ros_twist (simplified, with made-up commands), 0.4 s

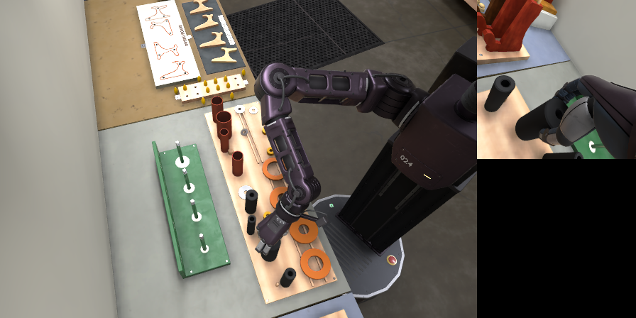R 504 -129 141, 0 0 -100, 100 0 0, 41, tips 13 12 104, 20 66 105, 6 66 105, -8 34 51, -17 33 47. Base. Camera 761 17 1028, -35 -39 -85, -75 66 1

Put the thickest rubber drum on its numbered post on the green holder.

twist: {linear: {x: 0.000, y: -0.119, z: 0.167}, angular: {x: 0.00, y: 0.00, z: 0.00}}
gripper: {position: 0.027}
thumb: {thumb_x: 0.000, thumb_y: 0.000, thumb_z: 0.000}
index: {index_x: 0.000, index_y: 0.000, index_z: 0.000}
middle: {middle_x: 0.000, middle_y: 0.000, middle_z: 0.000}
ring: {ring_x: 0.000, ring_y: 0.000, ring_z: -0.004}
little: {little_x: -0.001, little_y: 0.000, little_z: -0.004}
cmd_vel: {linear: {x: 0.000, y: 0.000}, angular: {z: 0.000}}
